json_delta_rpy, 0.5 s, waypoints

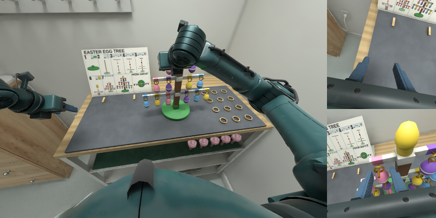R 543 -100 1150, 81 3 -58, 4 -100 0, 38. L 479 339 1026, 57 0 -82, -1 -100 0, 56. Base. Camera 110 -12 1342, 71 -10 -70, -14 -99 0

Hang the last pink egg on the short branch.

{"right": {"position": {"x": -53.5, "y": -16.5, "z": 5.9}, "rotation": {"roll": 0.0, "pitch": -0.1, "yaw": 0.0}}, "left": {"rotation": {"roll": 0.2, "pitch": -0.3, "yaw": -0.6}}, "base": {"forward": 0.3, "left": 0.1, "turn_left": 0.0}}
